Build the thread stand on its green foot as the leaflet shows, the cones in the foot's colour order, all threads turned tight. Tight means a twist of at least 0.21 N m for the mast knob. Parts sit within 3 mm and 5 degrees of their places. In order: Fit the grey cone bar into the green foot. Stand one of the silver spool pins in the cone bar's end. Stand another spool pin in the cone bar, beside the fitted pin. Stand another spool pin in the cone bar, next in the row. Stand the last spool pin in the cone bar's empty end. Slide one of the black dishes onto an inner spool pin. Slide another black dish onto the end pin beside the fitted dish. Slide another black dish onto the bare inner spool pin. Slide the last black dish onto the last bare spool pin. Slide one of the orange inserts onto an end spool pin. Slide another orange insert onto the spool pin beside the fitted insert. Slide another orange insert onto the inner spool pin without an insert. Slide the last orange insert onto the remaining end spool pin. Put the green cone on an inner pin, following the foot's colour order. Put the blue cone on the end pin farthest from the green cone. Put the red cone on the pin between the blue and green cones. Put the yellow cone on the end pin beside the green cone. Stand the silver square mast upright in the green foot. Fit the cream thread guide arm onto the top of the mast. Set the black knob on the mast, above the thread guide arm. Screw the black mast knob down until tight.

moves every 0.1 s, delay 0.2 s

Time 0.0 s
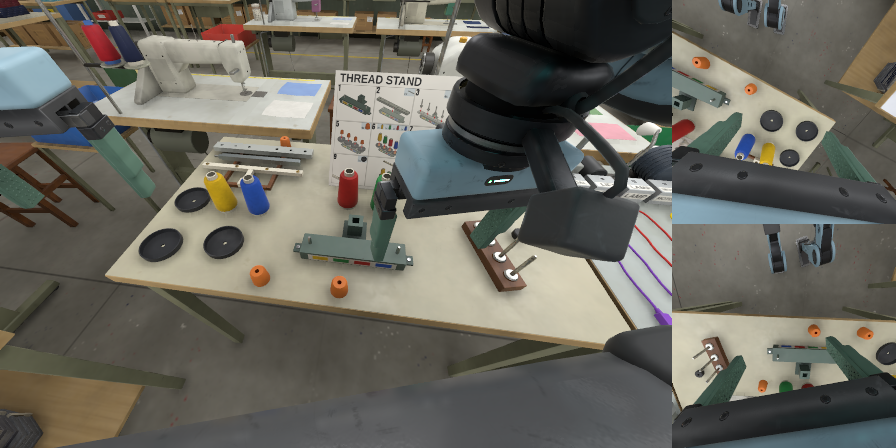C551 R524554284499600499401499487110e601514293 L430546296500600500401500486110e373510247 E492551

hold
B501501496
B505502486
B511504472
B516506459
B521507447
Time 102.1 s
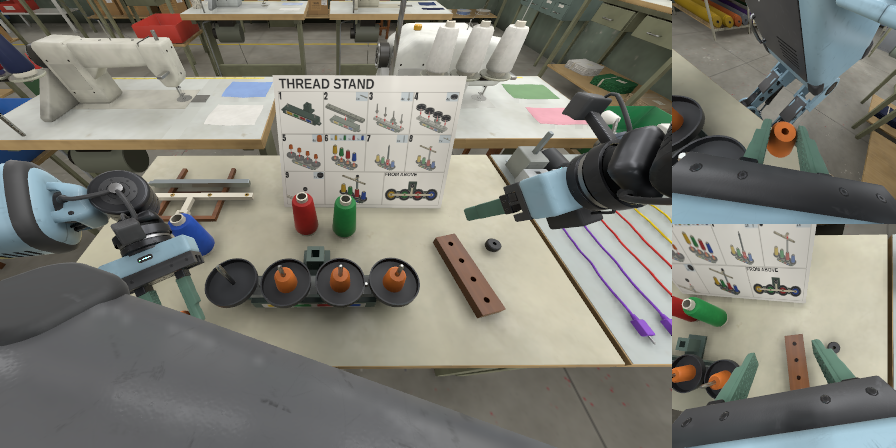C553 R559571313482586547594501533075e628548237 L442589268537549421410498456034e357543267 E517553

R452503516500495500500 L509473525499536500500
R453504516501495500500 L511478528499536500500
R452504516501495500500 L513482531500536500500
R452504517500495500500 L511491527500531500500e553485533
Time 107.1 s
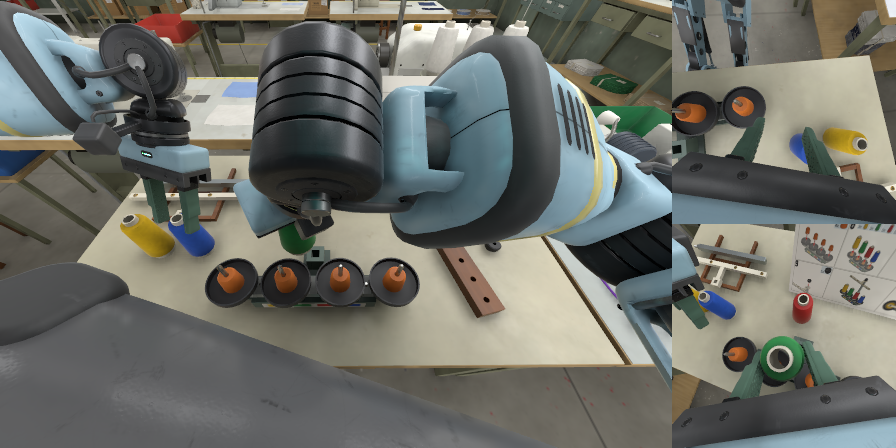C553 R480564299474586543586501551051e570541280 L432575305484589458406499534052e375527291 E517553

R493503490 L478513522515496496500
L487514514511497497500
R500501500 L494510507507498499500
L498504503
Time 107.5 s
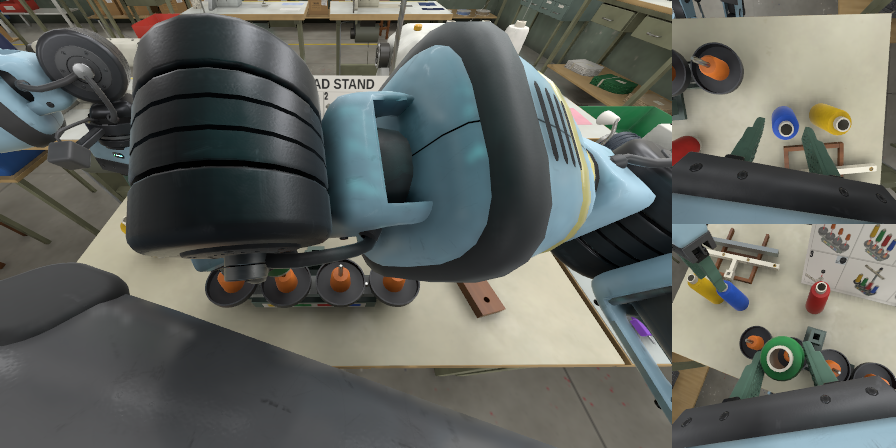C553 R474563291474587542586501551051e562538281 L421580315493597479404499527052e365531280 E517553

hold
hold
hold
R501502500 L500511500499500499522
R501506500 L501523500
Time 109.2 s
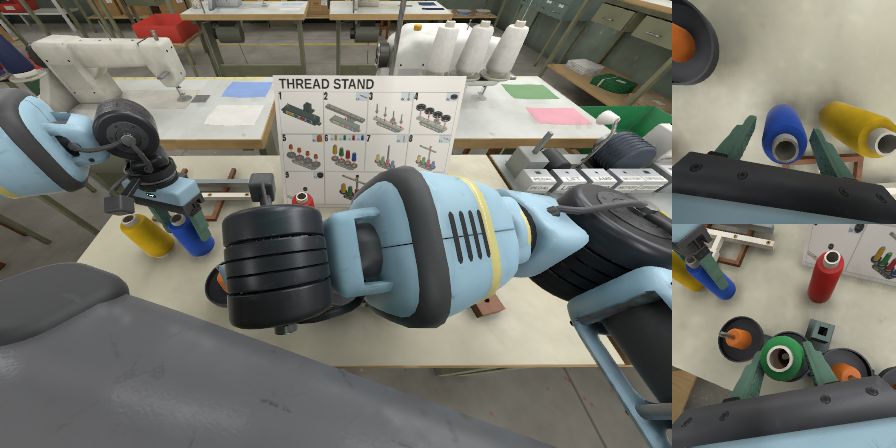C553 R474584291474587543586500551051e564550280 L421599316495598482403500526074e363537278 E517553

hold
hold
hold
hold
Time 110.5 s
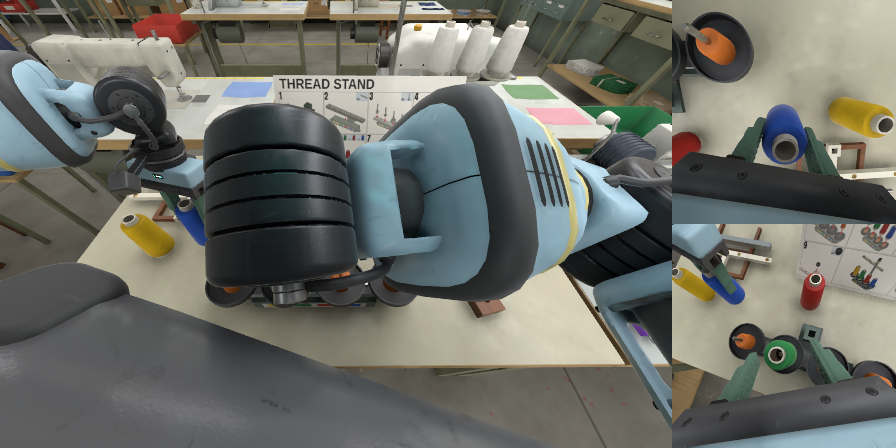C553 R479567292475587543587500549070e567541280 L431589318495598482403499526050e369531286 E517553

R552493506500504500500e548499484 L549483503
R552499505500504500500e547507481 L549484500
R553503505499503500500 L549485496
R552504506499503500500 L549485492
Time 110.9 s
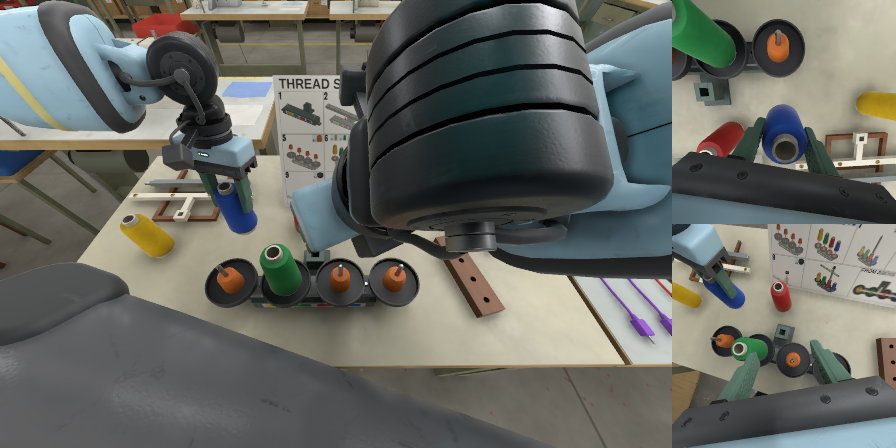C553 R500560294477586545589501545070e586539275 L452581320494598482403499526050e385523299 E517553

R552503506500504499500 L548485488
R553503506500504499500 L548486485e541485513
R553503505500504500500 L546486482e542485510
R553504506500504500500 L545487479e540486507
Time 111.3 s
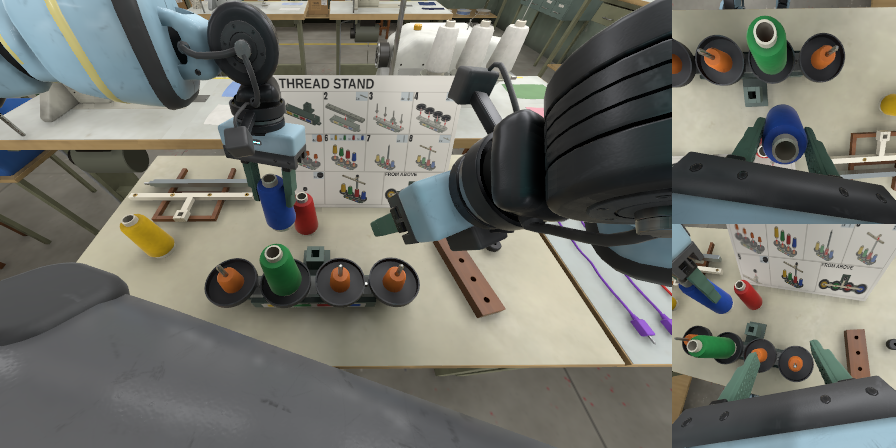C553 R526561297480587545592501539070e610545260 L477573316494598483403499525050e407515309 E517553

R552504506500504500500 L544487477e540488505
R552503506500504500500 L544487476e542489503
R552504505500503500500 L543488475e542488500
R552504505500503500500 L543489475e543489498
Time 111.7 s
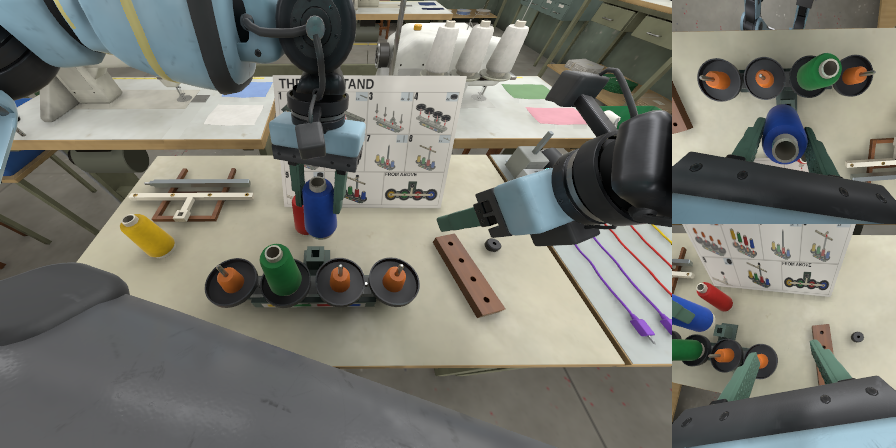C553 R546562300481587546594502535070e622547247 L494568308494598483403499526050e420511311 E517553

R551506505500503500500 L543491475500500500500e545492496
R551509506500503500500 L544494474e545494494
R544512505500503500500 L538498478e538496493
R530512503 L525503486
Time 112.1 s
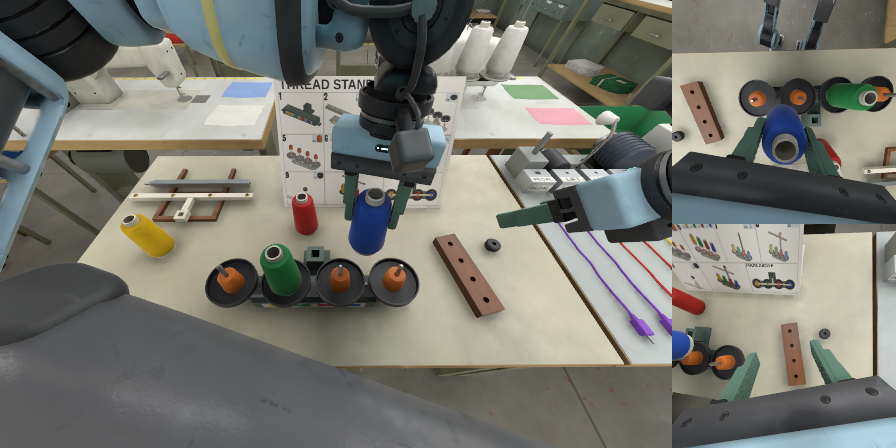C553 R569564303483586548595502530070e631549229 L513564297494598483403498525050e439507311 E517553

R515510502500501499500 L512506493
R505505502
hold
hold
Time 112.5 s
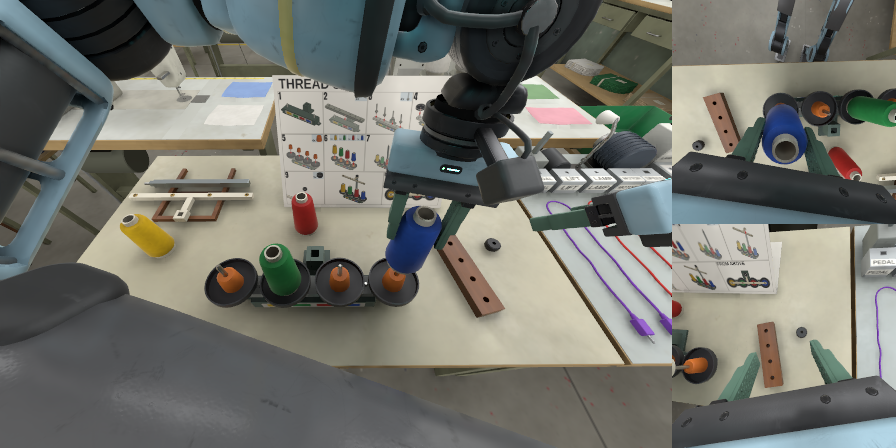C553 R583569304485586548596502527070e635550219 L525565290494598483403498525050e452506309 E517553

hold
L500502500
L500506500
L500515500
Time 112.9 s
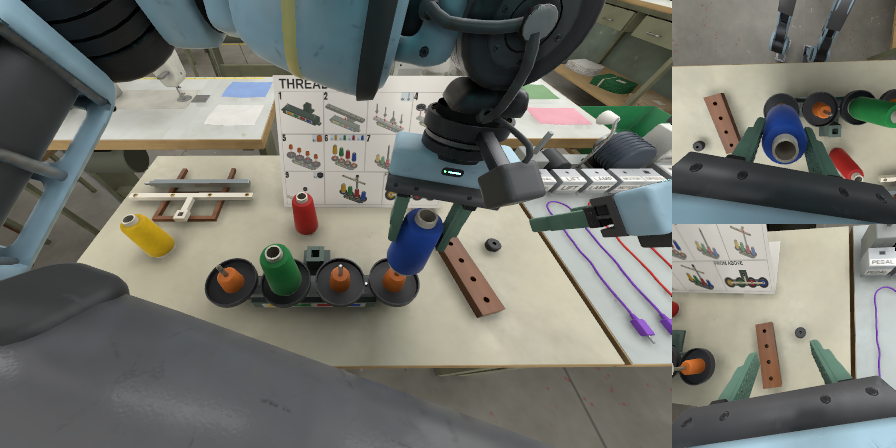C553 R583570304485586548596502527070e635550219 L525565290494598483403499525050e452506309 E517553

L500523500
L500527500
L500526500e501511504
L500527500e503510503
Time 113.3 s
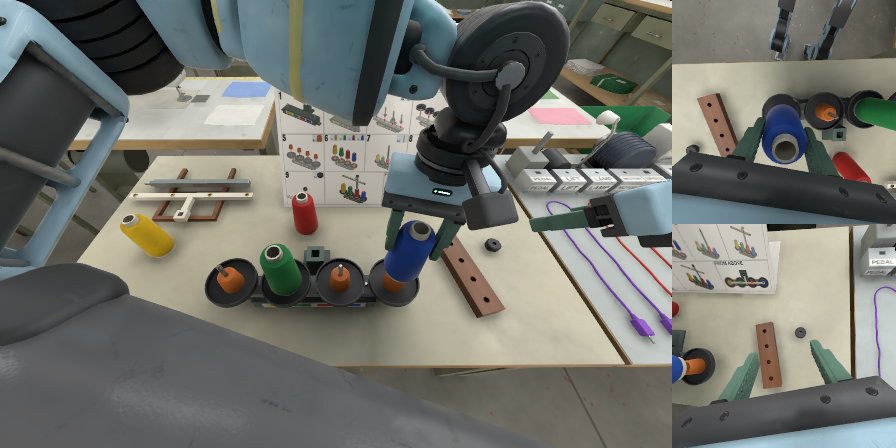C553 R583570304485586548596502527070e635550219 L525574290494598483403499525050e452511310 E517553

L500525500e502510503
L500519500
L500510500
L500504500
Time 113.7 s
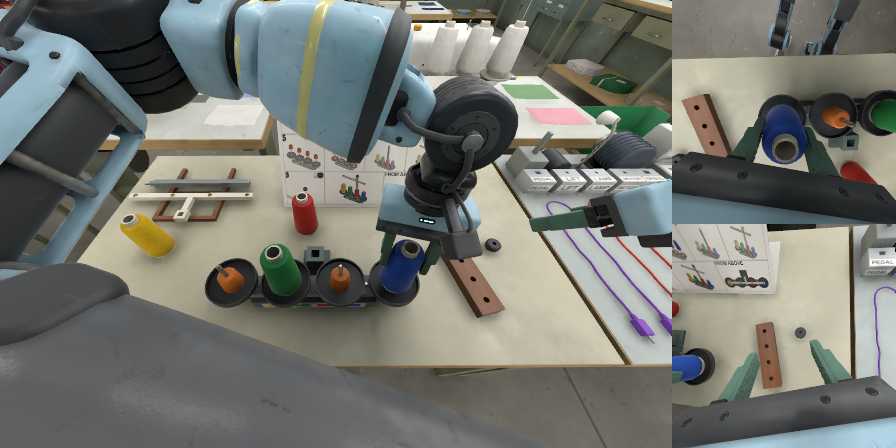C553 R583570304485586548596502527070e635550219 L525584290494598483403498525050e453514311 E517553

hold
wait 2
R500500500500500500504 L500502500500500500519
hold
hold
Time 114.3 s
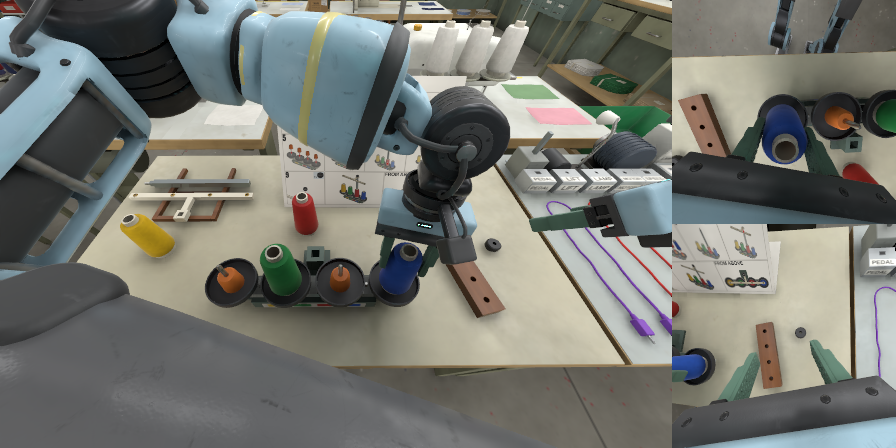C553 R583570304485586548596502527070e635550219 L525585290494598483403499525050e454516312 E517553

hold
hold
hold
hold
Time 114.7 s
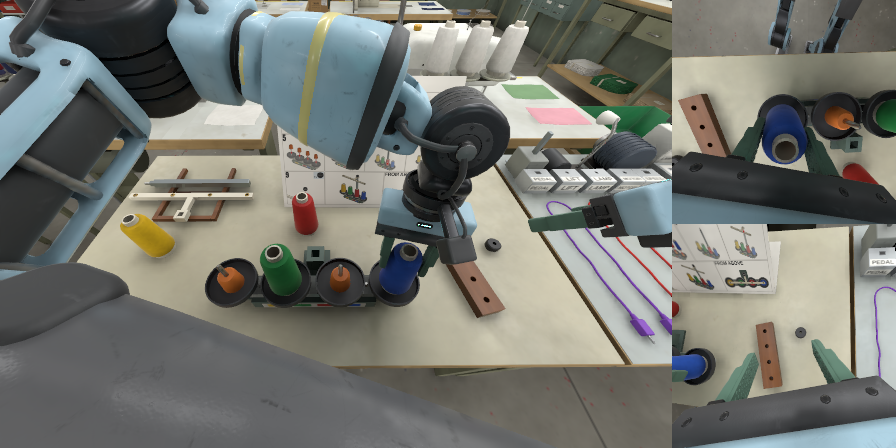C553 R583569304485586548596502527074e635550219 L525585290494598483403499525051e454516312 E517553

hold
R493500502500498500500 L500491499499498500500
R482501505499494500500 L500477499499494500500
R468502509499489500500 L496462500499485500500
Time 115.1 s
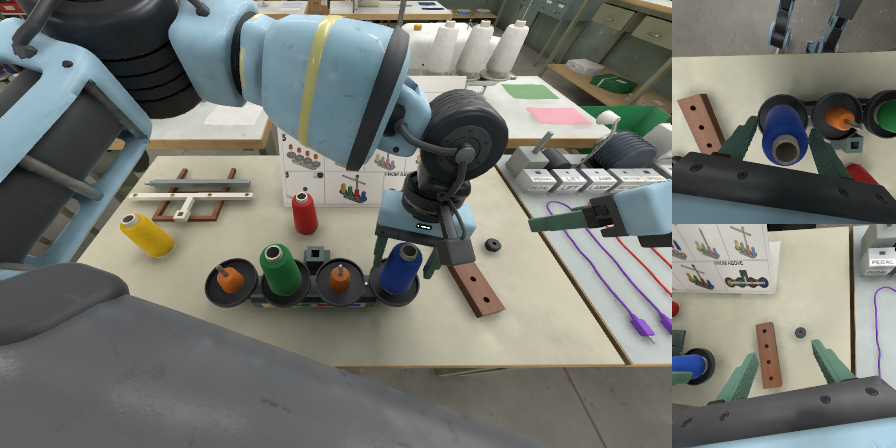C553 R583569304485586548596502527074e635550219 L525586290494598483403499525069e454516312 E517553

R454503513498484499500 L491448500497474500500e478470493
R446504515498481499500 L480449499496468500500e464468492
R445503515498481499500 L465464499496467500500e449477494
R445503514498481499500 L451481500496467499500e435491496
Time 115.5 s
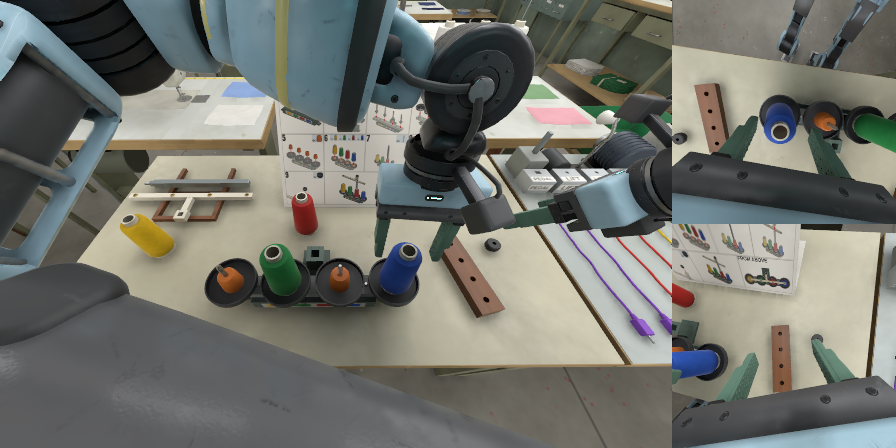C553 R570570308478587544591502542074e630552231 L523570290498598480400499503069e448508310 E517553

R445503515498481498500 L443493503496466498500e425505496
R446503515498481498500 L439500505496465498500e421521494
R445503515499481498500 L437503507496464498500e418526485
R446503514499482498500 L438503508497465498500e422531477
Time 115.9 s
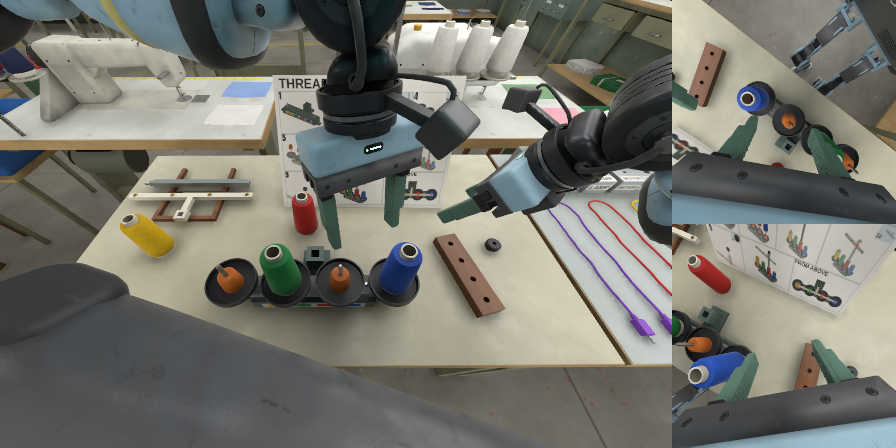C553 R543572315468590531572501569074e614553255 L501560290514596478415500447069e411506307 E517553

R447503514499481499500 L438503509498465498500e424533467
R447503515499481499500 L438504510498465497500e430538458
R446503515499481498500 L437503511498464497500e436537448
R447503514500481498500 L438503512499465497500e444536441
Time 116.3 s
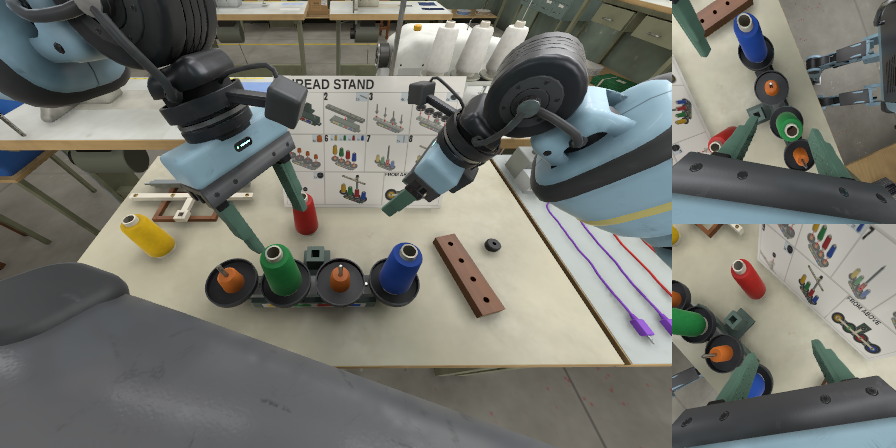C553 R522573320464591521553501585074e601552266 L477561293526595484448500415069e386516298 E517553

R447504514500481498500 L437503512499465496500
R448507515500482498500 L437503511500465497500
R448508515500481498500 L435503512501464497500
R457511512500483498500 L435503512501464497500
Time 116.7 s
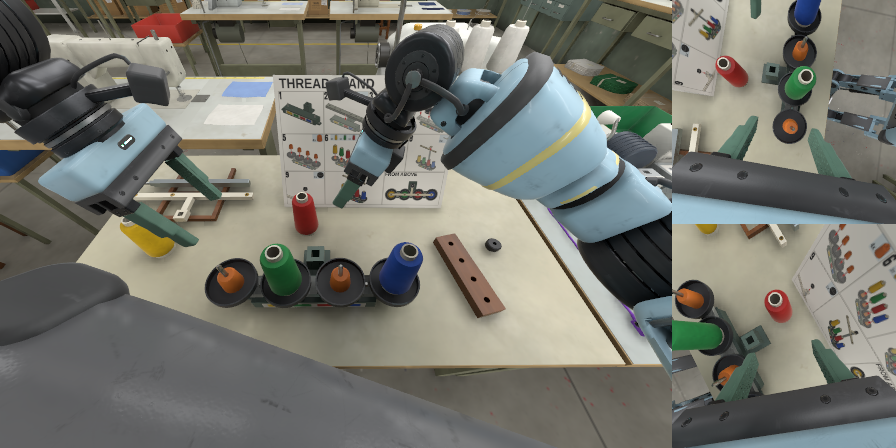C553 R498575327463592509526501597074e578549277 L450562298537593499499499400069e360532272 E517553

R470513508500488498500 L434503512501465497500
R485511505501493499500 L435503512502465497500
R495505503 L435503513503465498500e501521453
L434504513503465498500e504518460
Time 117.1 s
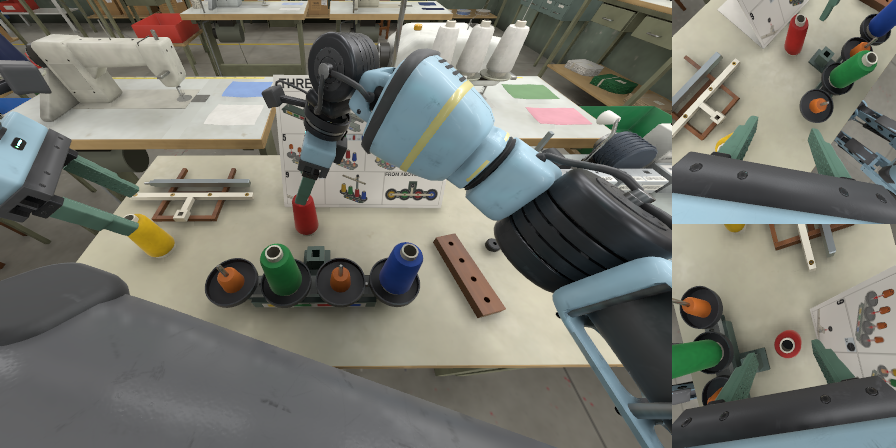C553 R480579332465594500502501600074e556546281 L422563303536591521551499414069e352547243 E517553

R500500500 L433507512503464498500e505514463
L441511510503468499500e505510469
L459513507503477500500e505507479
L478511505502486501500e503505488
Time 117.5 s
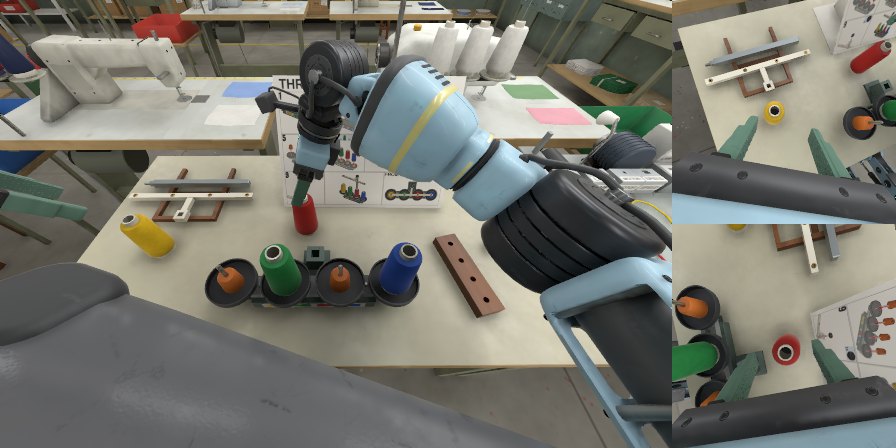C553 R478581332465594500499500600074e554546281 L393566308523588541588499452069e353555224 E517553

L492505503
hold
L500500500500500500500
L500500500
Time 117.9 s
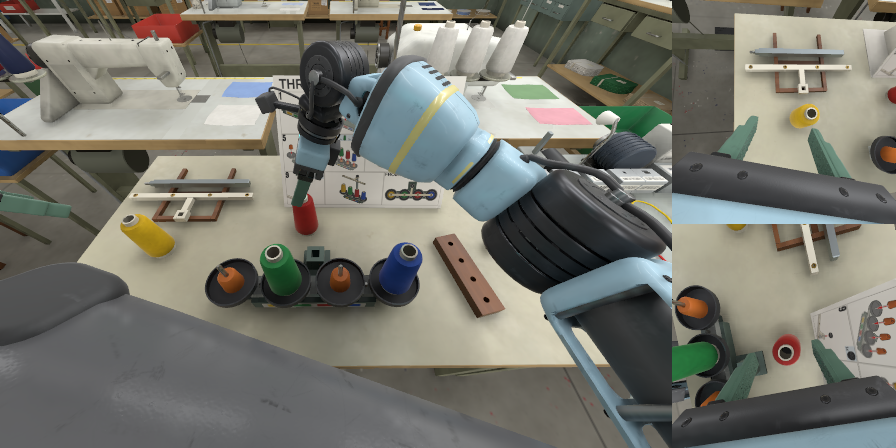C553 R478581332465594500500500600074e554546281 L381570310512587548597500474069e354558218 E517553

R500505500
R500516500
R500528500
R500539501
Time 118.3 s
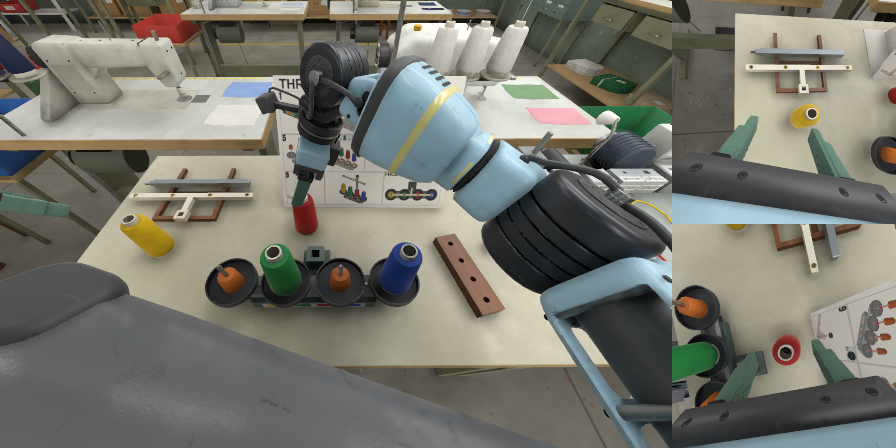C553 R478583332465594500500500600074e554548281 L381570310512587548597500475069e354558218 E517553

R500537500
R500522500
R500509500
hold
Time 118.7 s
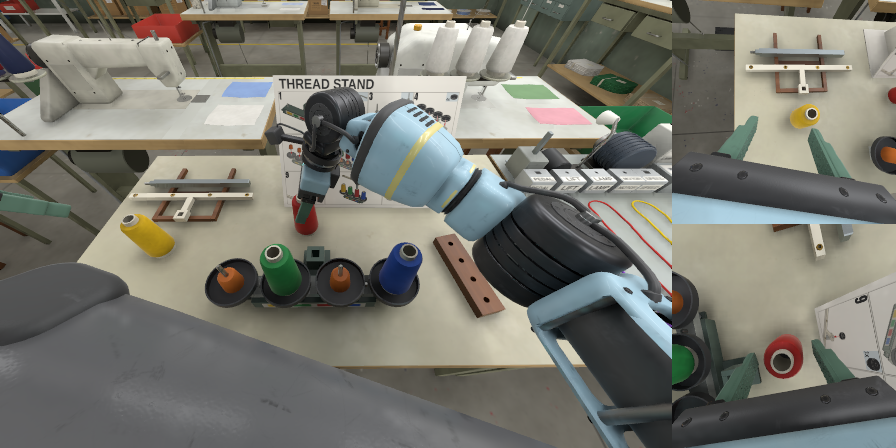C553 R478596332465594500499500600074e554554280 L381570310512587548597500475069e354558218 E517553

hold
hold
R500500500500500500461 L500500500500500500505
hold
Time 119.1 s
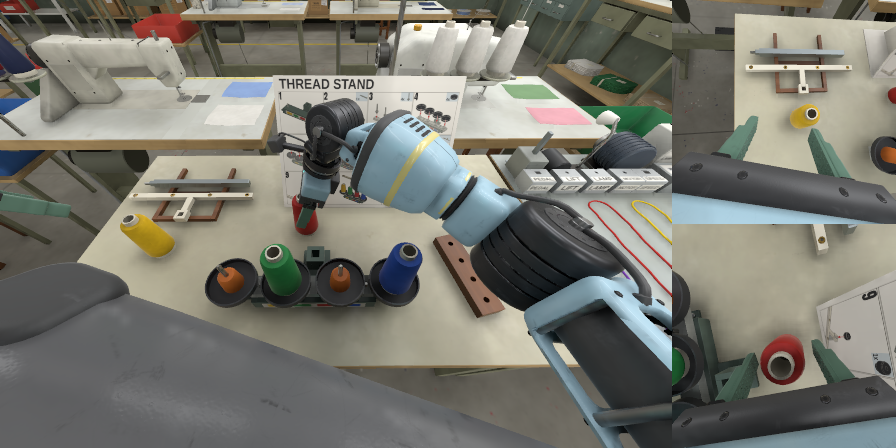C553 R478599332465594500499500600074e554556280 L381570310512587548597500474069e354558218 E517553

hold
hold
hold
hold
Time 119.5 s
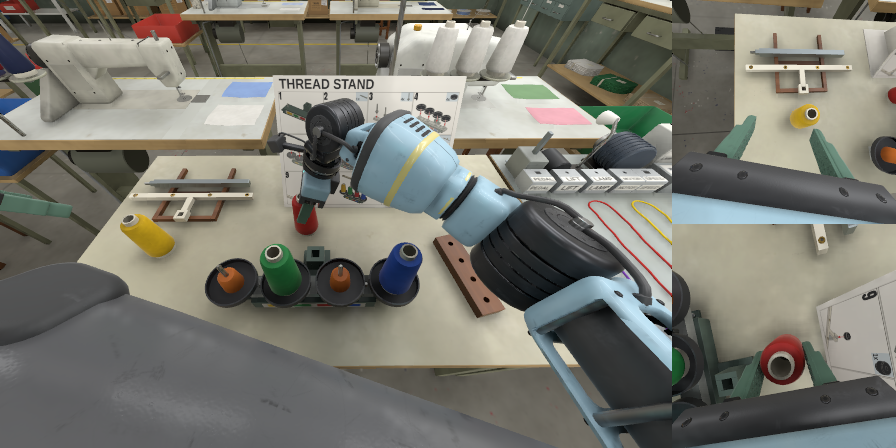C553 R478599332465594500499500600050e554556280 L381570310512587548597500475074e354558218 E517553

R501494500 L503501501500502500500
R501485499 L507503503500505500500
R503473495 L512505506500509500500
R506463487 L518508509500514500500
R510460478 L522510510500517500500
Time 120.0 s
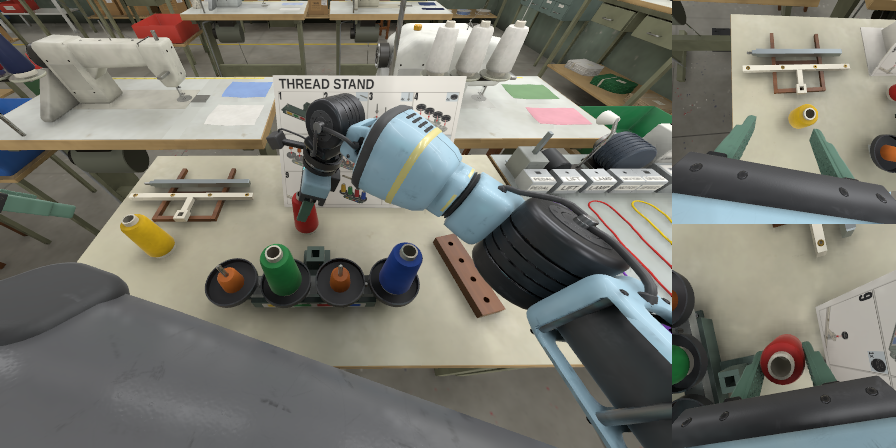C553 R479596332465594500499500600049e555554280 L383571311514587547596500471074e354557219 E517553

R514462471 L523511510500518500500e497497514
R517467465 L521512510500518500500e498499516
R519471462 L520513509500517500500e498498515
R520474460 L516514507500515500500e498496511
